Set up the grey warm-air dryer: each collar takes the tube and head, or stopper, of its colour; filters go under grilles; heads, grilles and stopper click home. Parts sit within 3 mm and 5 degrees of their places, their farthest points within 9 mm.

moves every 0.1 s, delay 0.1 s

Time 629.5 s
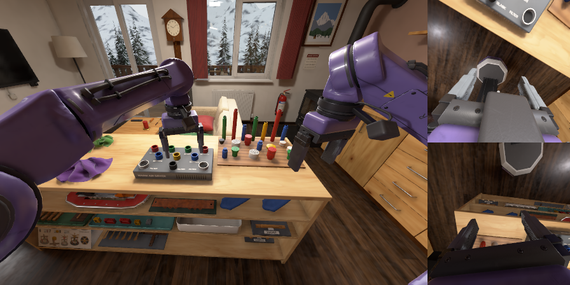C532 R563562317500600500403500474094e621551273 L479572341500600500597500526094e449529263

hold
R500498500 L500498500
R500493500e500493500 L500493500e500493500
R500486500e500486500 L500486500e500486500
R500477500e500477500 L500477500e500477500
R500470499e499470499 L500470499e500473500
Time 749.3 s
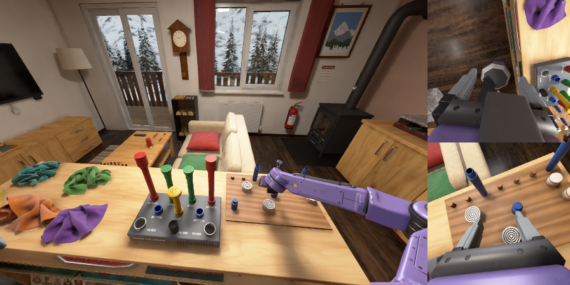C532 R574649374517580557596500471071e622581286 L369600275500600500548500588094e370584201

R539515517501506500500
R527510511501504500500
R515505506
hold
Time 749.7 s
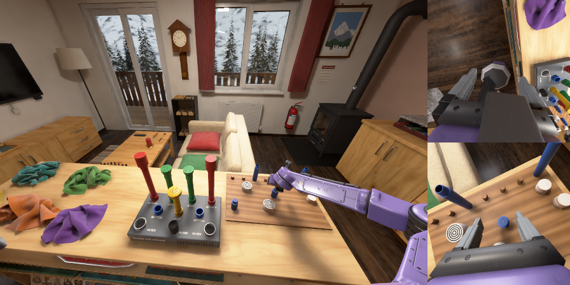C532 R587654380522580556593500464071e622582285 L369600275500600500548500588094e370584201

hold
hold
hold
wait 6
R499509500500500500480
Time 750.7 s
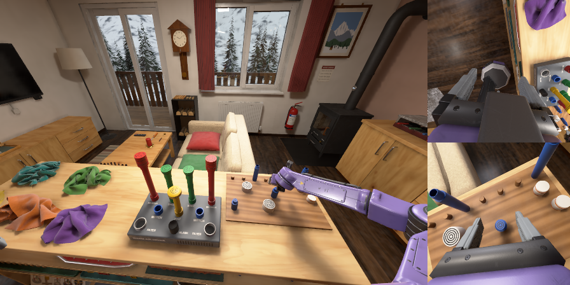C532 R589654381522580556593500463071e622582285 L369600275500600500548500588094e370584201

R499519500
R500531500
R500537500
R500536499
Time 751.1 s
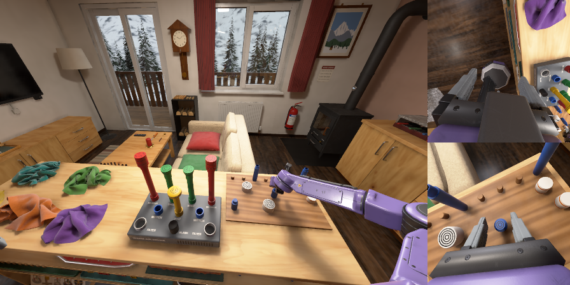C532 R589660381522580556593500463051e621583287 L369600275500600500548500588094e370584201

R500530499
R500519499
hold
hold
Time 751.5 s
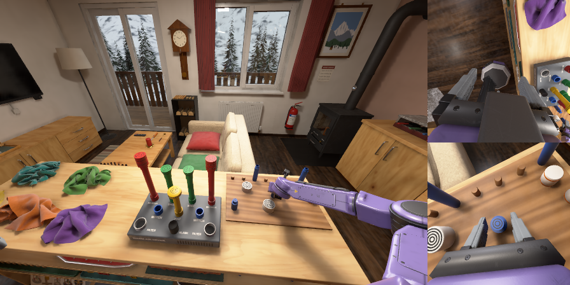C532 R589669381522580556593500463051e619584290 L369600275500600500548500588094e370584201

hold
R500501500
hold
R500500500500500500460
R500500500500500500460
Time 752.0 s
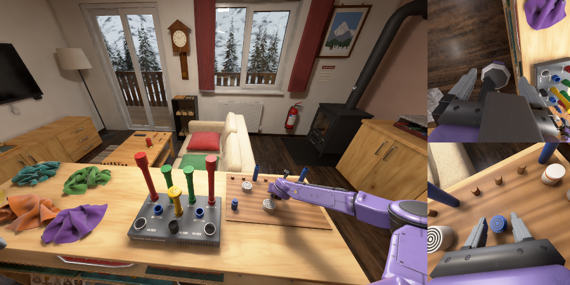C532 R589669381522580556593500463048e619585290 L369600275500600500548500588094e370584201

R500500500500500500466
hold
R500498500
R501491500
R503482501
R512474504500501500500
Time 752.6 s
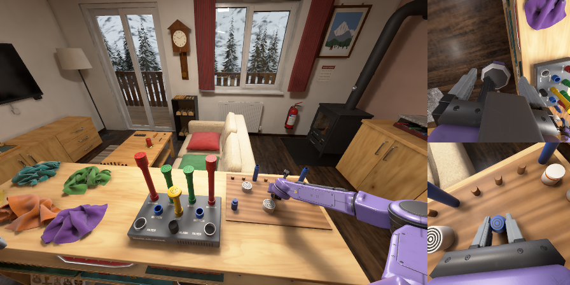C532 R589669381522580556593500463031e619585290 L369600275500600500548500588094e370584201

R522468508500502500500
R537464512
R547460516500503500500
R554458518500503500500
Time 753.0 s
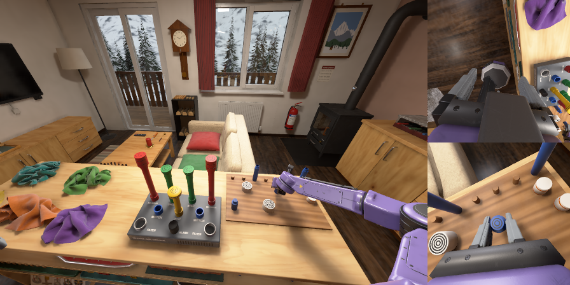C532 R594661383523580556593500462031e622583287 L369600275500600500548500588094e370584201

R557456519500503500500
R558456519500503500500
R558457519500503500500
R554459518500503500500
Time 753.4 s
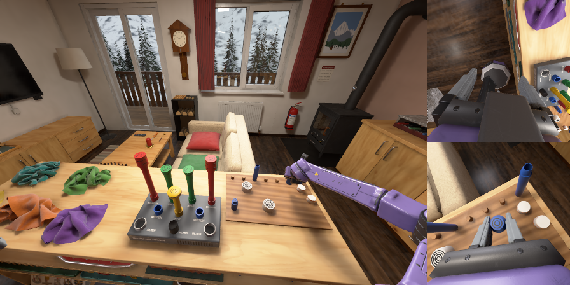C532 R611648389524580555591500459031e624582282 L369600275500600500548500588094e370584201

R549464516
R539471513501502500500
R529479509501502499500
R517486506
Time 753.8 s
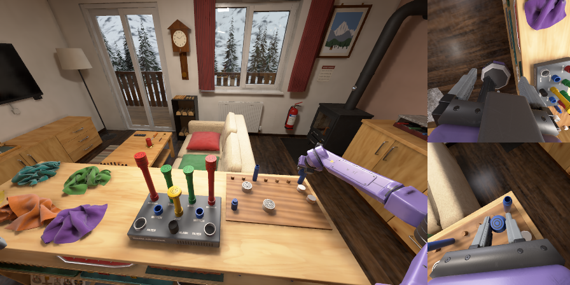C532 R626637394525580554590500457031e624580282 L369600275500600500548500588094e370584201

hold
hold
hold
hold
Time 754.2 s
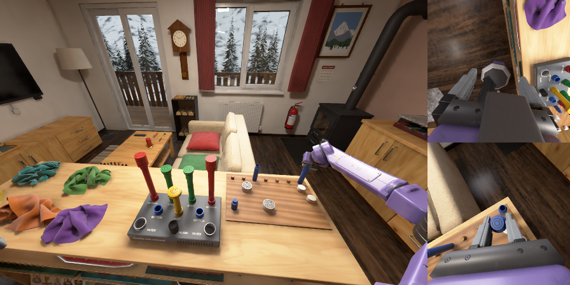C532 R630633395527580554590500456031e624580282 L369600275500600500548500588094e370584201

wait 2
R506500507
R512501515e492500515
R518502522e487500522
R521504525e484501525
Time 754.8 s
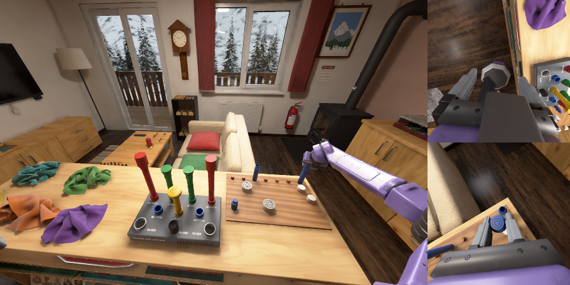C532 R632633397527580554590500456031e623579284 L369600275500600500548500588094e370584201

R519507523
R515509518
R509510511
R504510505500500500500
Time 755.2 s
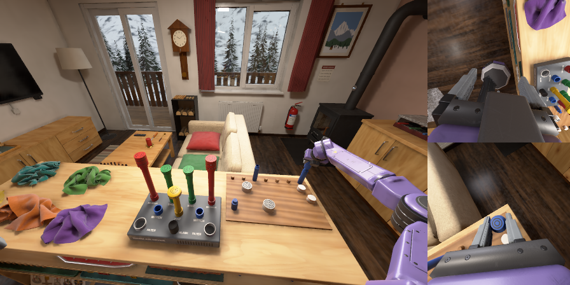C533 R637635404527580554590500456031e618580291 L369600275500600500548500588094e370584201

R502510502
R501510500
R501513500
R502515500499500500500
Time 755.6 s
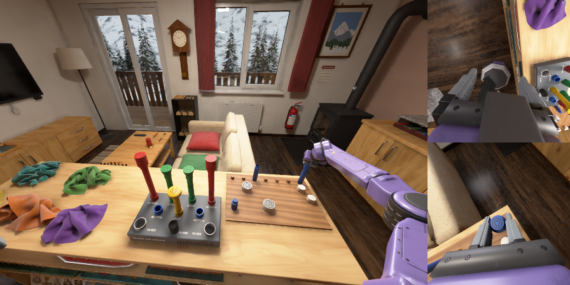C532 R638638405527580554590500456031e617580293 L369600275500600500548500588094e370584201

R503517500
R503519500498500501500
R504522500497500501500
R505525501
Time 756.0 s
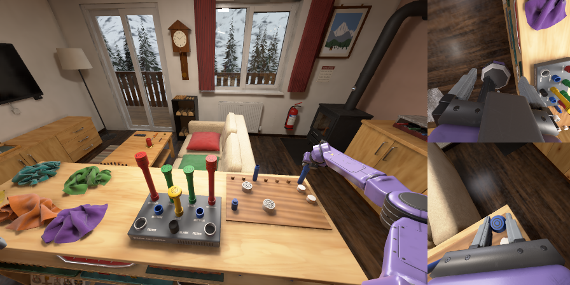C532 R639641406527580554590500456031e617582295 L369600276500600500548500588094e371584202

R506524502
R505522501497501500500
hold
hold
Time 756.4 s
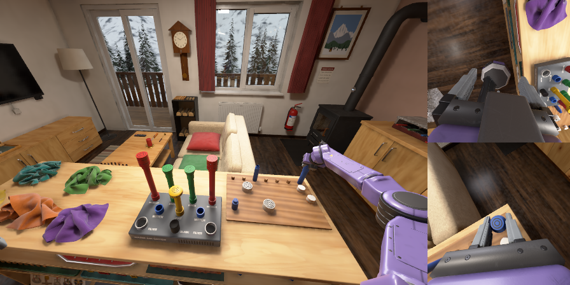C532 R640642407526580554590500456031e617582297 L369601276500600500548500588094e372584203

hold
hold
R503511501498500500500
R501500500499500500500
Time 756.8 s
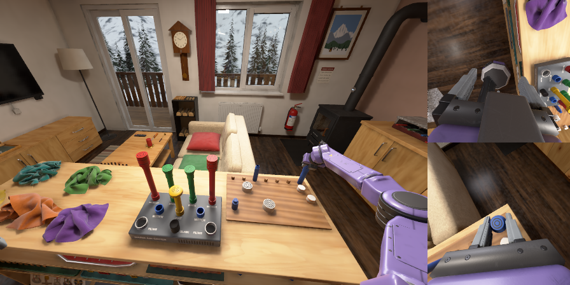C532 R640642407526580554590500456031e616582297 L369601276500600500548500588094e372584203

R500487500500500500500
R499474500
R491466497501499500500
R481464492501497499500
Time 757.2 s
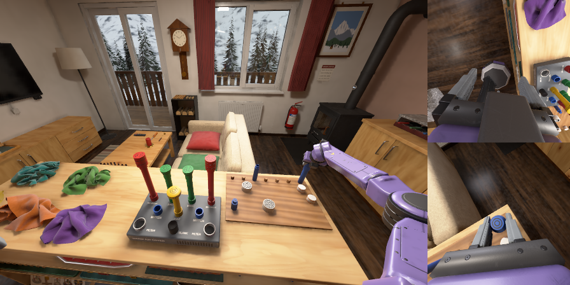C533 R638639405526580554590500456031e616581292 L369600275500600499548501588094e370583200

R463472485501495500500
R449480480500492500500
R438486475500491500500
R431488471500490500500
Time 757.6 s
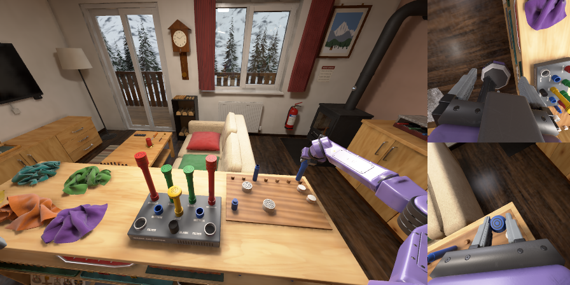C532 R628630401524580556592500461031e621578288 L369600275500600500548500588094e370584201

R426488469500490500500
R423489467500489500500
R423491467499489501500
R424493467499489501500
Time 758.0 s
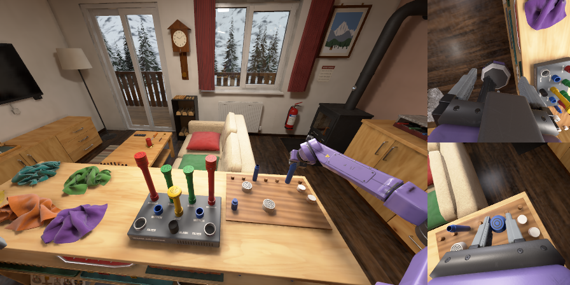C532 R609627393519579558595500469031e624579282 L369600275500600500548500588094e370584201

R425493466499489501500
R425493466500489500500
R424492465500489500500
R424493465500489500500
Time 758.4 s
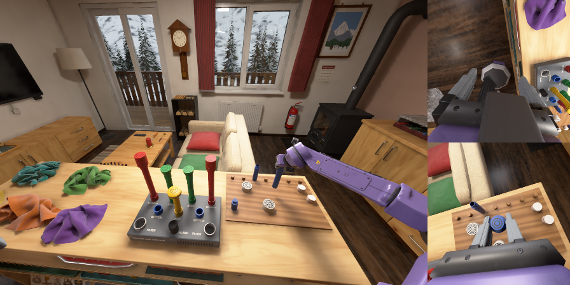C532 R584624382511580560598500482031e625579280 L369600275500600500548500588094e370584201

R424493465499489500500
R425494465499489500500e489492518
R425494465499489501500e485490522
R424494465500489501500e481489526
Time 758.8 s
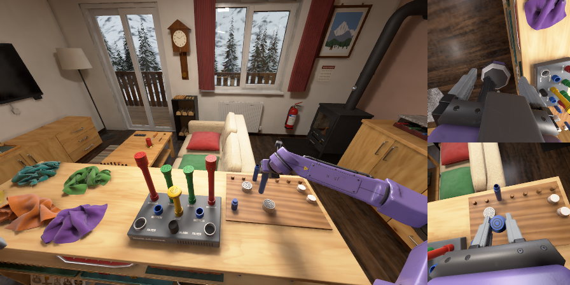C532 R561622372505580560600499493031e623576283 L369600275500600500548500588094e370583201

R424493466500489501500e476487530
R424494466500489500500
R424494466500489500500
R424494467500489500500
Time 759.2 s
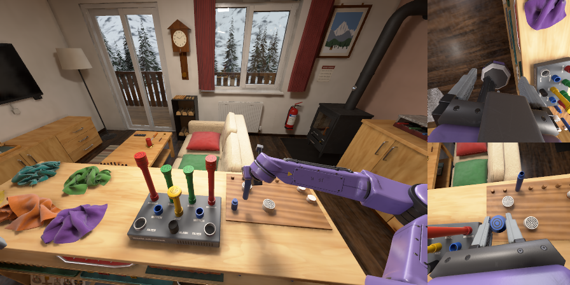C532 R539620361498580560600500504031e617573292 L369600275500600500548500588094e370584201

R423494468500489500500
R423495471500489501500
R422497474499489501500
R422500478499489501500
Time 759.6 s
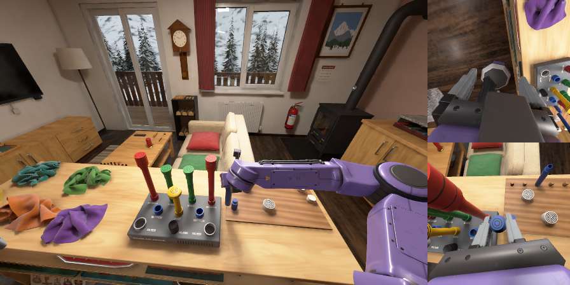C532 R518619353492580560599499513031e604567303 L369600275500600500548500588094e370584201

R425503483500489501500
R431506488500490500500
R444508494500491500500
R459507498
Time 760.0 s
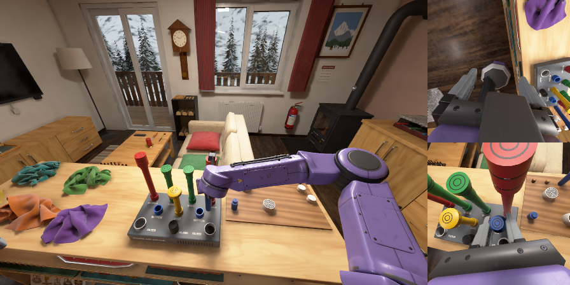C532 R493620347485580558597500525031e587563312 L369600275500600500548500588094e370584201

R475505500500496501500
hold
hold
hold
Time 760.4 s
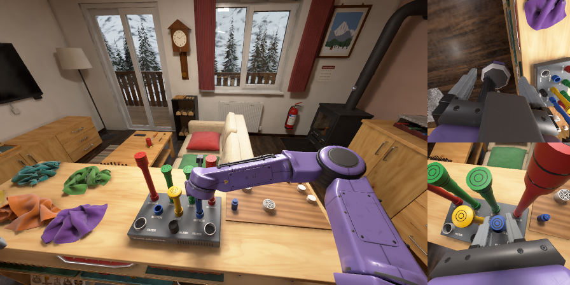C532 R485621347482580557596500529031e578564315 L369600275500600500548500588094e371584201

hold
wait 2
R501501500
R502503501
R502505501e501506501
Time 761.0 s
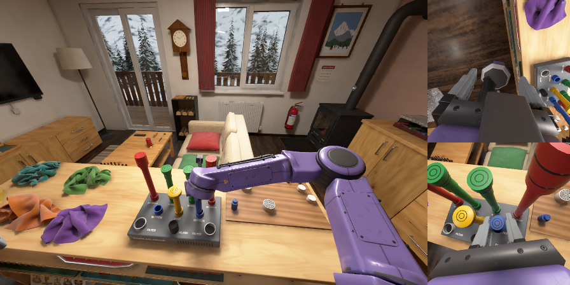C532 R485621347482580557595500530031e578564315 L369600275500600500548500588094e370584201

R501507500
R500507500
R500507500
R500507500
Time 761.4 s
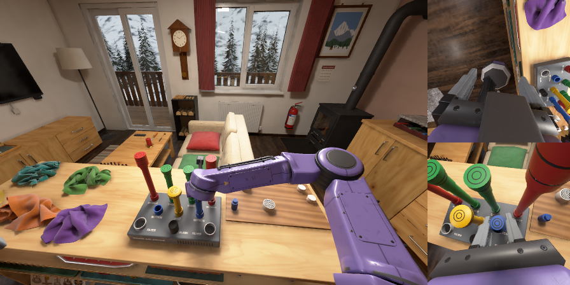C532 R485623347482580557595500530031e578566315 L369600275500600500548500588094e370584201

R500508500
R500508499
R500508499
R500507500
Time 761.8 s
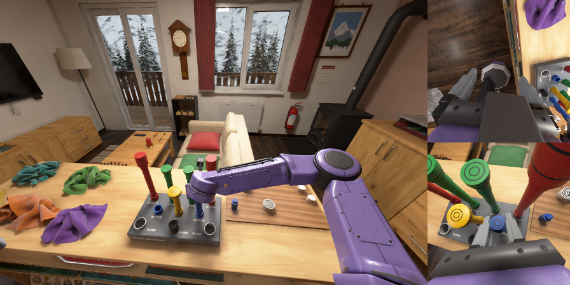C532 R485625347482580557595500530031e578567316 L369600275500600500548500588094e370584201

R500507500
R500507500
R500507500
R500507500
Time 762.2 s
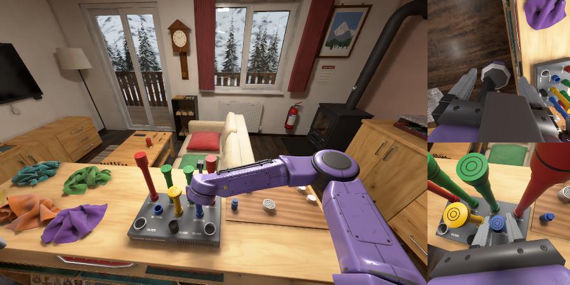C532 R485628347482580557595500530031e578568316 L369600275500600500548500588094e370584201

R500508500
R501508500
R501508500500500499500
R501506500
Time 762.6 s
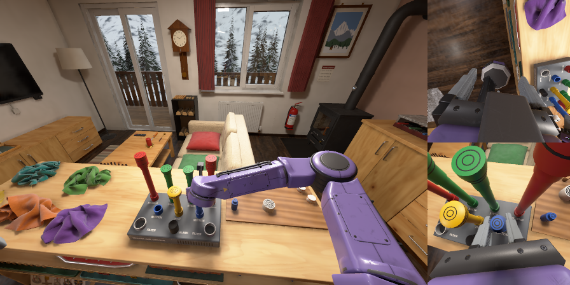C532 R485630347482580557595500530031e577569316 L369600275500600500548500588094e370584201

hold
R501503500
R501500501
R500499501
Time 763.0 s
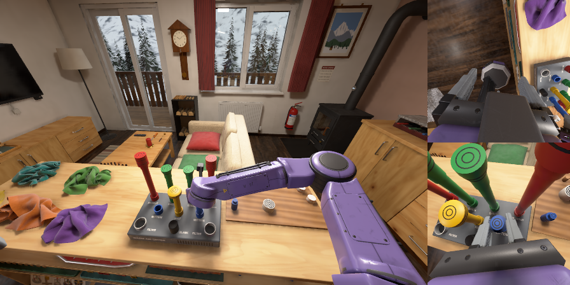C532 R485631347482580558595500530031e577569317 L369600276500600500548500588094e370584201

R500499500500500500500
R500499500
hold
hold
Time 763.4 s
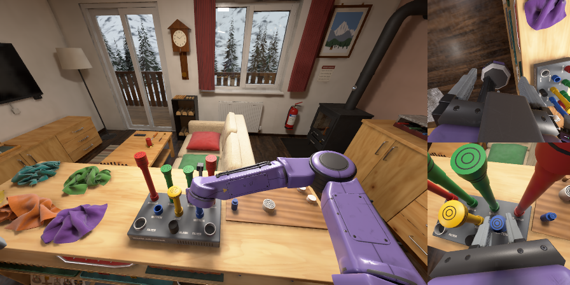C532 R485630347482580558595500530031e577569316 L369600275500600500548500588094e370584201

hold
hold
R501500500500500500520
hold
hold
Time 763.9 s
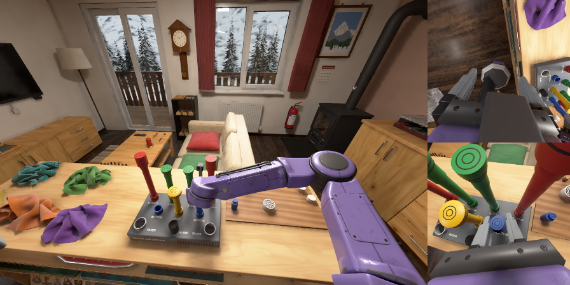C532 R485630347482580558595500530045e577569316 L369600275500600500548500588094e370584201

R500500500
R500496498
R501488495
R503477490
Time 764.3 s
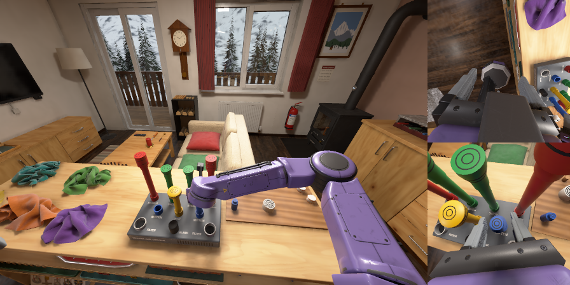C532 R485630347482580558595500530051e577569316 L369600275500600500548500588094e370584201

R505468486
R507466485
R511469486
R520479490499500500500
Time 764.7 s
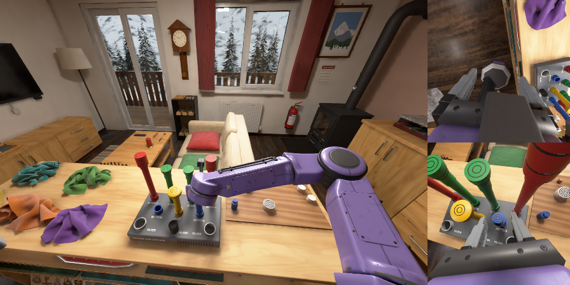C532 R487621343482580558595500530051e579565315 L369600275500600500548500588094e370584201

R532489495
R542502501498500500500
R547513508498501499500
R548526515497501499500
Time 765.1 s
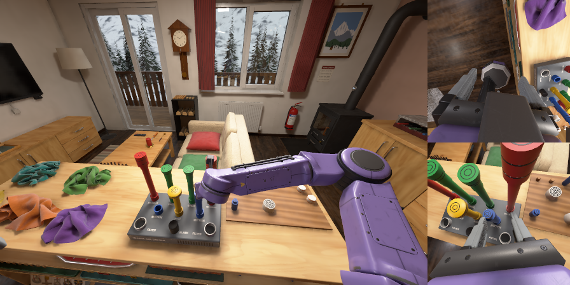C532 R496618341482580557595500530051e588563311 L369600275500600500548500588094e371584201

R545538522497501499500
R543546527496501499500
R541551530496501499500
R541553531496502499500
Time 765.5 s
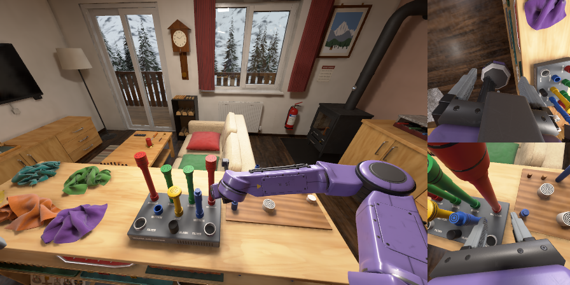C532 R509629348483582554596500529051e600569307 L369600275500600500548500588094e370584201

R541553531497502499500
R539551529
R536547526498501499500
R530539522499501499500
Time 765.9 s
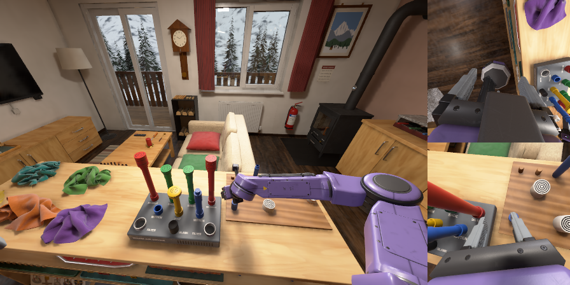C532 R521645357485584552596501528051e606576303 L369600275500600500548500588094e370584201

R523530517
R515520512
hold
R504505503
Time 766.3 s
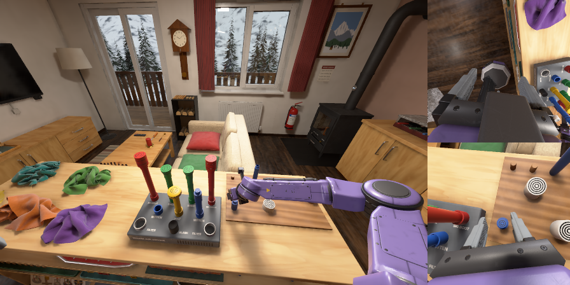C532 R528654363486585551596500527051e608580302 L369600275500600500548500588094e370584201

hold
hold
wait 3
R500509500
R500519500
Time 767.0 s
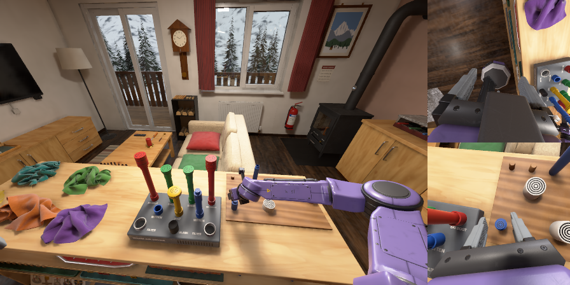C532 R529654363486585551596500527051e609580301 L369600275500600500548500588094e370584201

R500531500e494514504
R500537500
R500536499
R501530499
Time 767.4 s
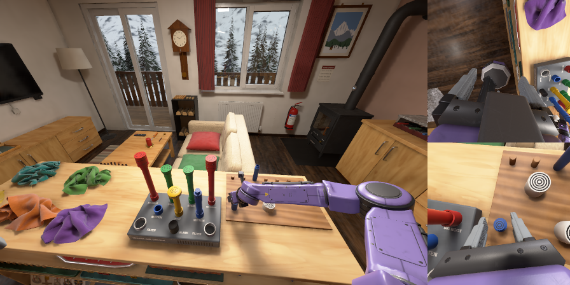C532 R529662363486585551596500527051e607583303 L369600275500600500548500588094e370584201

R500520499
hold
hold
hold
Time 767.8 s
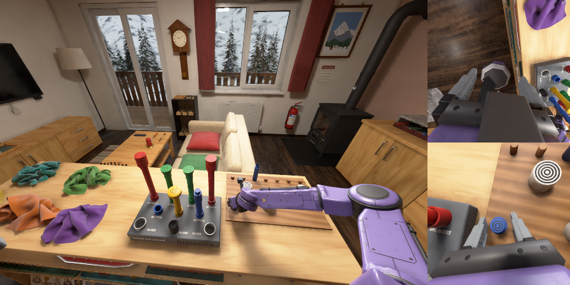C532 R529669363486585551596500527051e606587304 L369600275500600500548500588094e370584201

hold
hold
R500500500500500500460
R500500500500500500460
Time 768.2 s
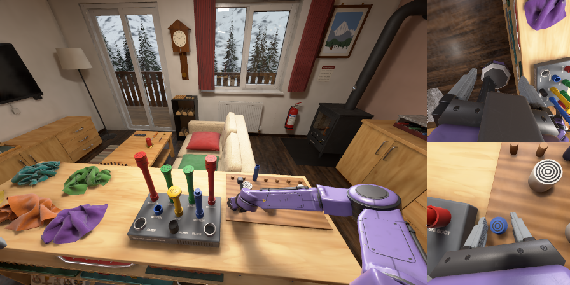C532 R529670363486585551596500527049e606587304 L369600275500600500548500588094e370584201

R500500500500500500466
hold
R501495500
R501487501
R505479505
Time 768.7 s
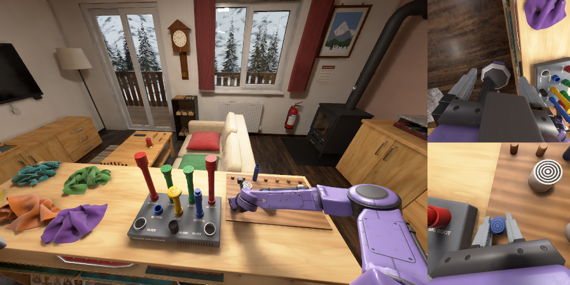C532 R529669363486585551596500527031e606587304 L369600275500600500548500588094e370584201

R512473512
R522470522
R533468532500499500500
R540466539
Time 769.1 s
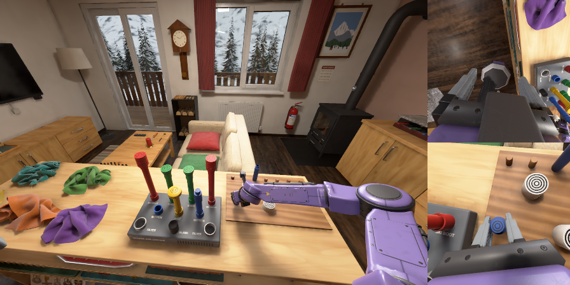C532 R533662367486585551596500527031e608584302 L369600275500600500548500588094e370584201

R544465543
R546463544500499500500
R546463545
R546463545500499500500
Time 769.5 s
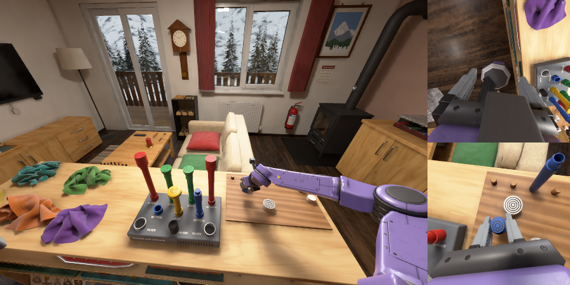C532 R545651380485585551596500528031e612581298 L369600275500600500548500588094e370584201

R546463545
R544465543501499500500
R541468539
R534473533501499500500
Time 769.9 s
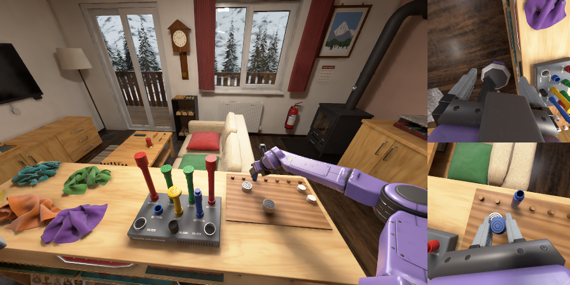C532 R559640393484585551596500529031e613578297 L369600275500600500548500588094e370584201

R526479525
R518485517
hold
hold
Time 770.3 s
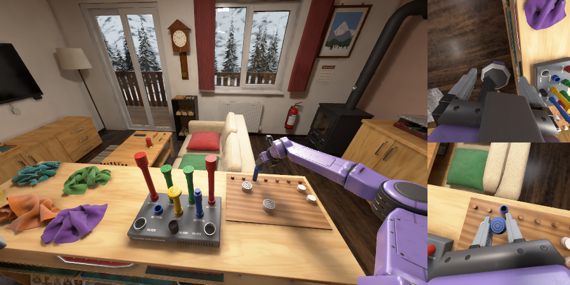C532 R567634401484585551595500530031e612577298 L369600275500600500548500588094e370584201

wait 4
R500500500
hold
hold
R499501509
R498502517
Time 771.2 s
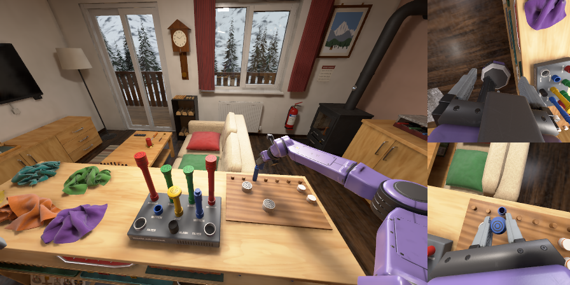C532 R568633402484585551595500530031e612576298 L369600275500600500548500588094e370584201

R498503525
R498505527
R498508523500499500500
R498510516
